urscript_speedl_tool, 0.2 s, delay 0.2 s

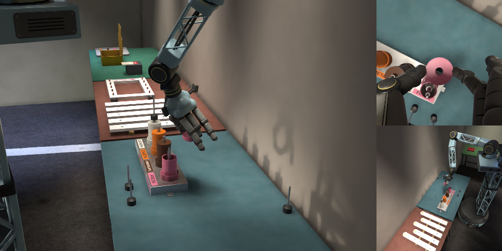R 8 591 1400, 31 92 22, 62 -2 -78, 49, tips 0 -37 175, 30 100 175, 0 35 177, -30 98 175. Camera 1576, 0 37 93, 100 -1 0

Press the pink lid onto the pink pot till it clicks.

speedl(in_tool([-0.079, -0.032, -0.034, 0.00, 0.00, 0.00]), a=5)
rq_move(197)
set_thumb([0.000, 0.000, 0.000])
set_index([0.000, 0.000, 0.000])
set_middle([0.000, 0.000, 0.000])
set_ring([0.000, 0.000, 0.000])
